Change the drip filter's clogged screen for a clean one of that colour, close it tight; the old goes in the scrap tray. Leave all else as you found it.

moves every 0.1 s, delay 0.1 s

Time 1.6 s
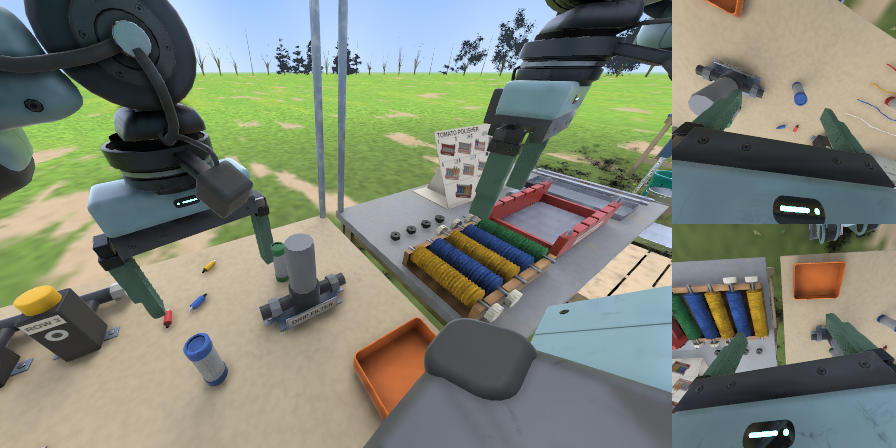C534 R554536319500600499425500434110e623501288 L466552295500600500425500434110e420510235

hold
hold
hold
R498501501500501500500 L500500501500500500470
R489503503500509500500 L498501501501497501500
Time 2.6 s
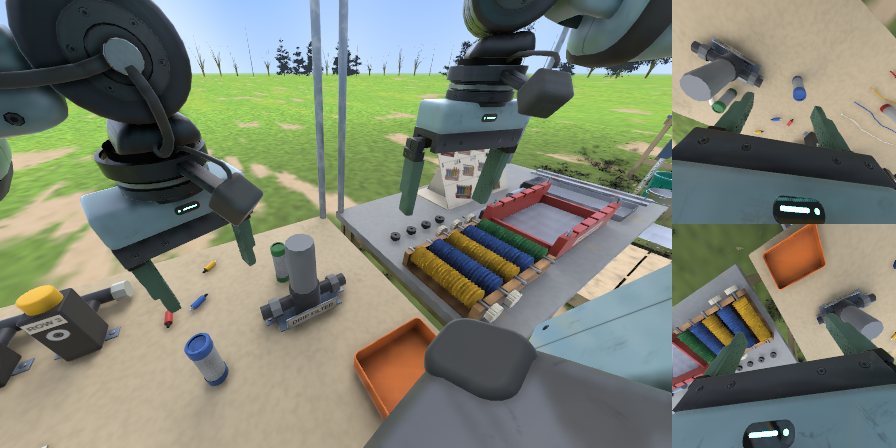C534 R532543323501600500401500487110e606489297 L463553297495599510439504421080e418508233

R443516513500545501500e451489532 L492503505509486499500
R443516513500546501500e450493531 L492502504510486498500
R443516514500546501500e448499530 L493502505510487497500
R444516514500545501500e448504528 L493502505510487495500
R446515513501543501500e451509527 L494502505510487493500
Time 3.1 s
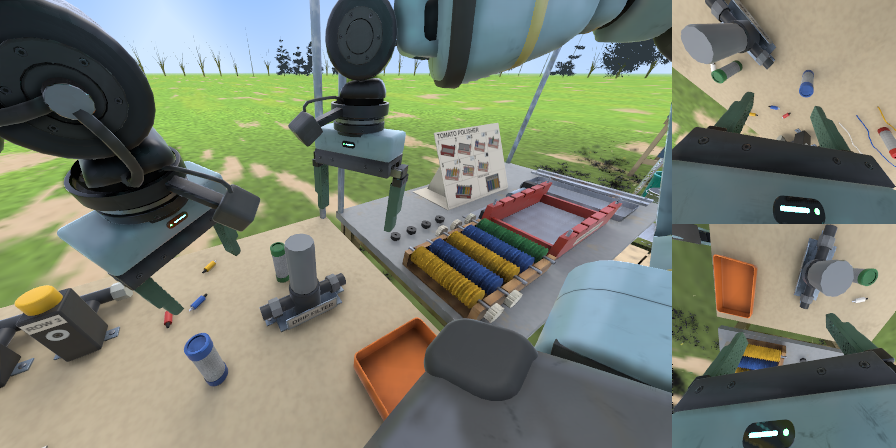C534 R501552330501600499426501567110e576486313 L459554299494596527462522410080e412508227

R451513511501538501500e456514524 L494502505510487492500
R463510509500529501500e468514519 L494503505509487490500
R477507506500519501500e481513514 L494502505508488489500
R488503504501511501500e491510510 L495501504508489488500
R494501502500506500500e496507506 L495502504507489486500
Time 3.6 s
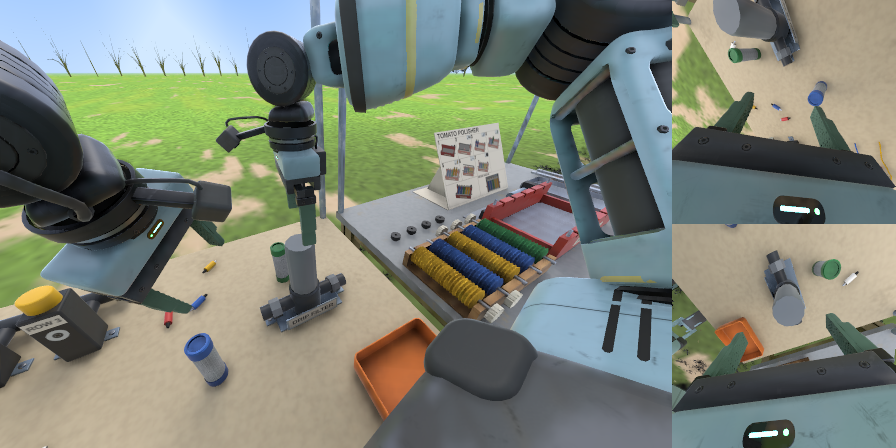C534 R484558333500600500464500593110e561491321 L456556302502591541488541410080e406510222

R497500501 L495502504506489485500
L495502504505489484500
L496501504504490482500
L496502504503491482500
L495502504501492481500
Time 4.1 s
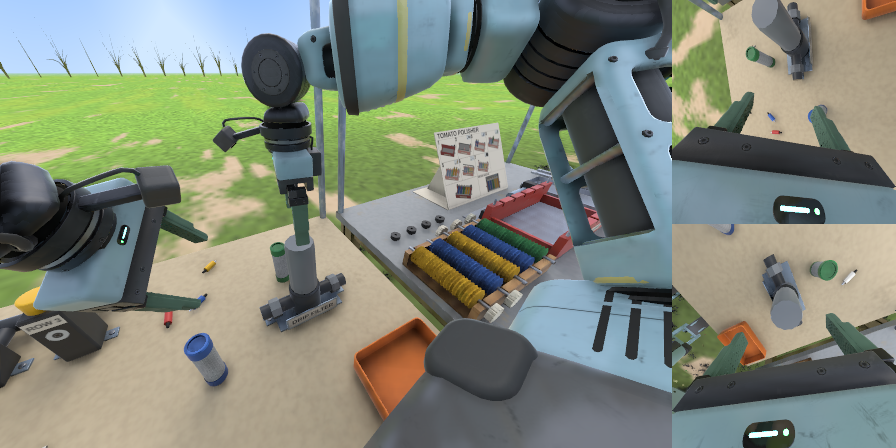C534 R483558333500600500467501594110e559493323 L453557304519583553520549415080e397518215

L495501503499492480500
L496501503498492479500
L496502503496493479500
L496502503494494479500e493519495
L496502502493494479500e494517495
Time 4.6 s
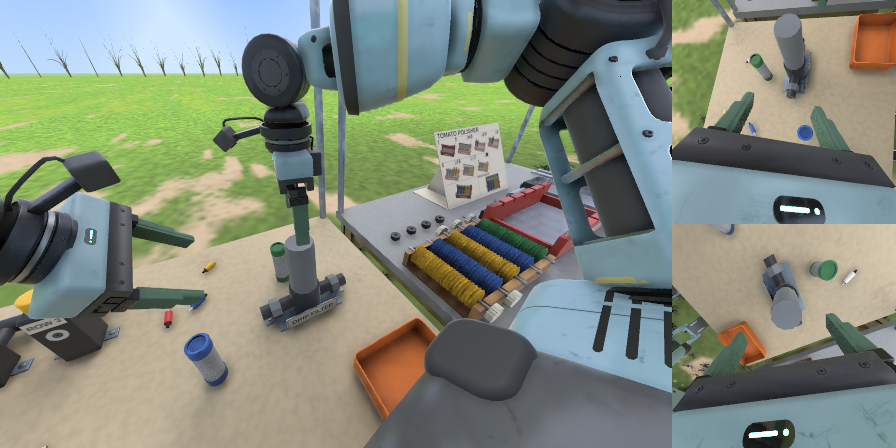C534 R483558333500600500467500594110e560493323 L451558306544572554552529419080e391532210

L496501502492495480500
L496501501492497482500
L497501501493498486500
L498500501494498490500
L500500500
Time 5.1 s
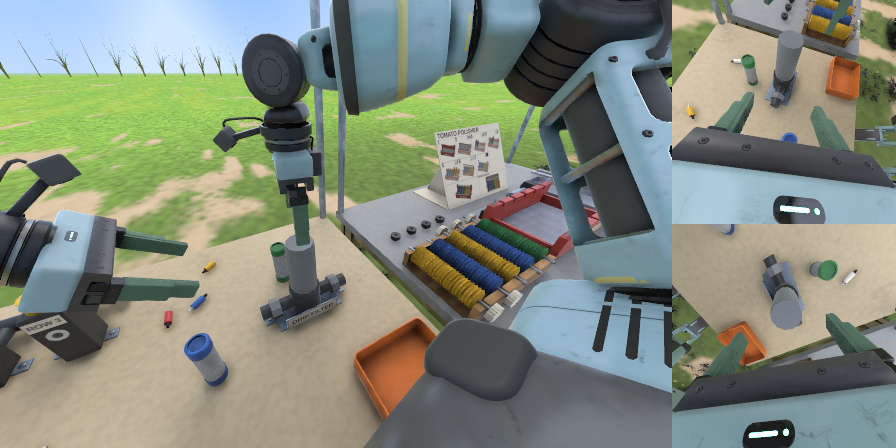C534 R483558333500600500467500594110e560493323 L449558307561562549562501421080e389540209

hold
hold
L500500500500500500500
R500501500500500500470
R500508501501502500500e502507506
R500517502501505500500e502513511
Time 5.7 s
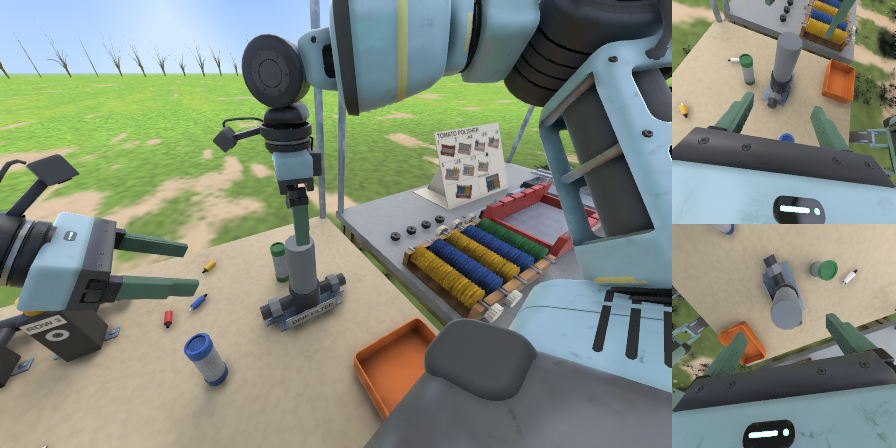C534 R483558333500600500467500595110e560493323 L449558306562562549562500422080e389540209

R500527503500507501500e500513510
R499533503500507501500e497511508
R499533502500504500475
R499530501
R499525500
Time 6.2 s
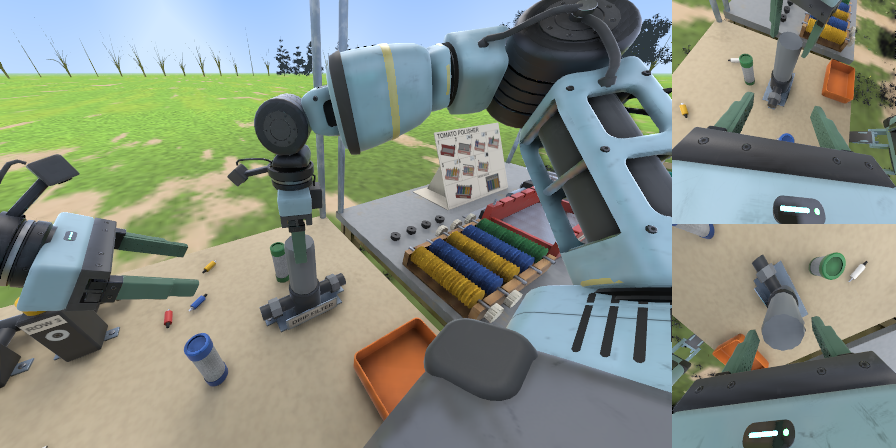C534 R482576334500600500477500597074e558500328 L449558306562562549562500422080e389540209

R500518500
R500510500
hold
R500500500500501500500
R500499500500501500460
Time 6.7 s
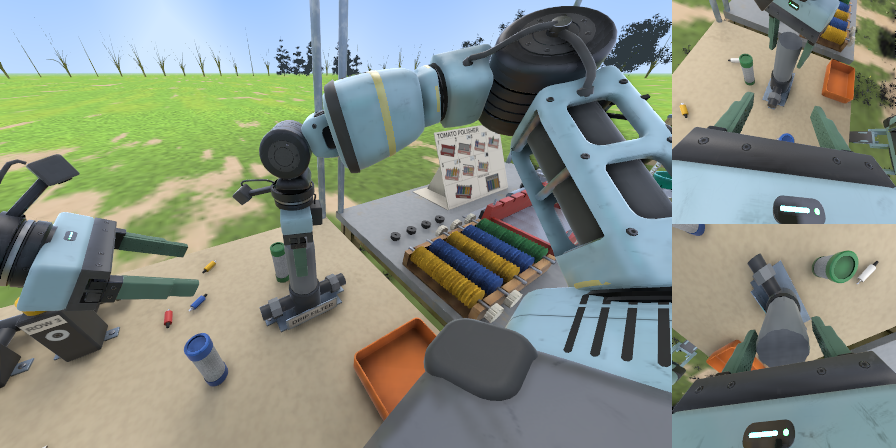C534 R482581334500600500477500597074e557502329 L449558306562562549562500422080e389540209

R500499500500500500460
R500500500500500500460
R500500501500500500460
R500500501500500500490
R500500501500500500490
R500500501500500500490
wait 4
R500500501500475500500e504511507
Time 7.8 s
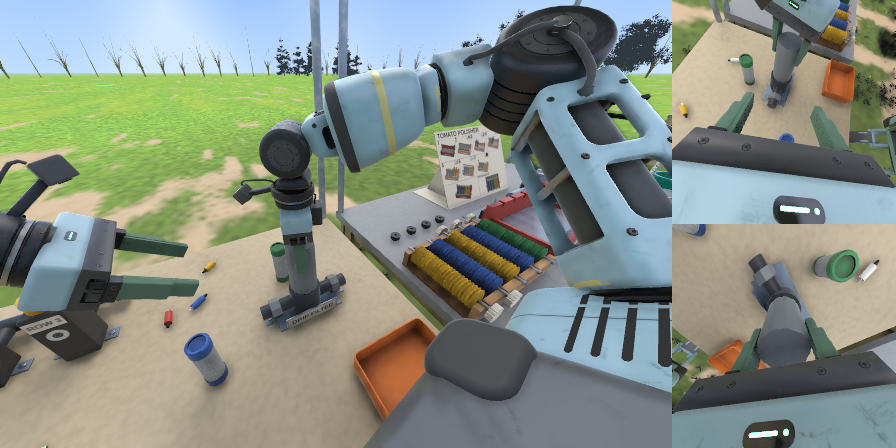C534 R482581334500600500477500597057e557502329 L449558306562562549562500422080e389540209

R500500501501450500500e507522513
R500500502501441500500
R500500502501440500500
R500500502501440500500e503513507
R500499503502441500500
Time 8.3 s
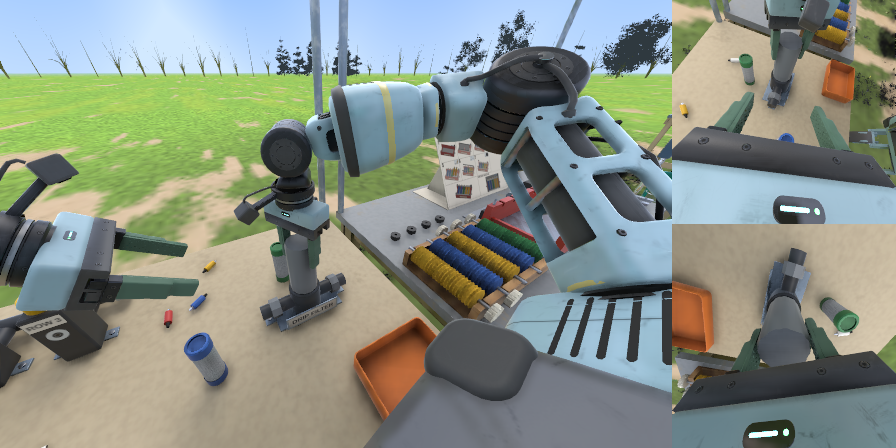C534 R482581334500600499408500540057e559509334 L449558306562562549562500422080e389540209

R500499503502441500500
R500499503502441500500e502509504
R500499503502441500500
R500499503502440500500
R500499503502441500500e502510504
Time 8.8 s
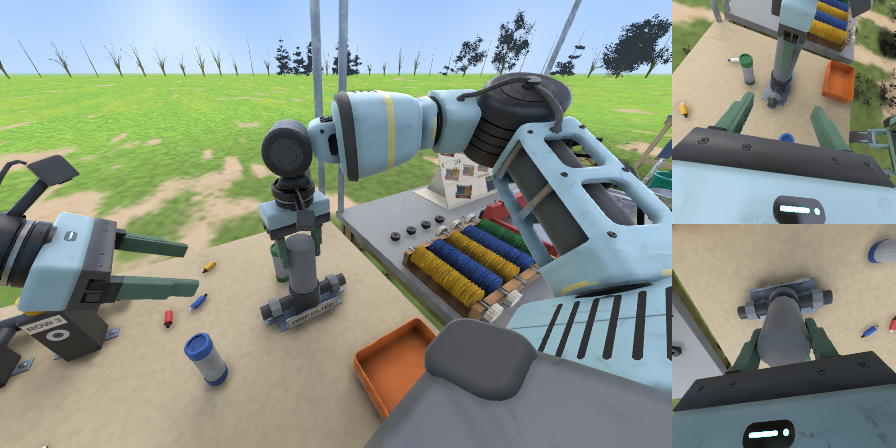C534 R483581334500600499433499426057e560516337 L449558306562562549562500422080e389541209

R500499503502441500500
R500499503502441500500
R500499503502441500500e501508503
R500499503502442501500
R500499503502441501500
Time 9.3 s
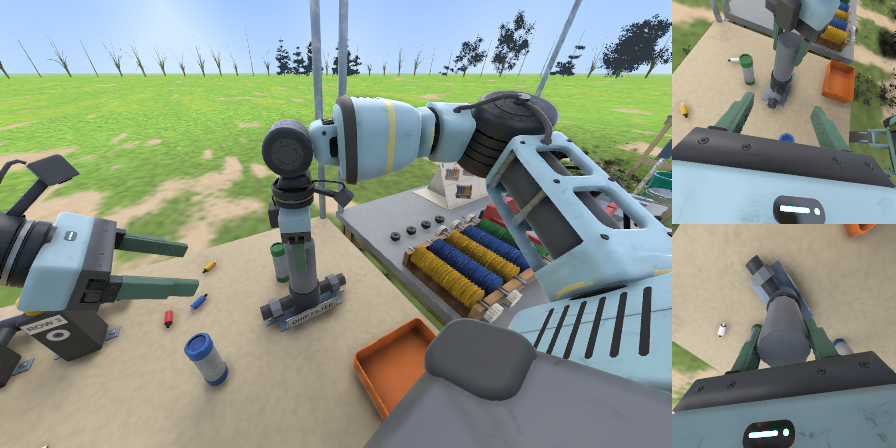C534 R483581334501600499537499407057e560521339 L449558307562562549562500422080e389540209

R500499503502440501500e501507502
R500499503502440501500
R500499503502441501500
R500499503502442501500e502506502
R500499503502443501500
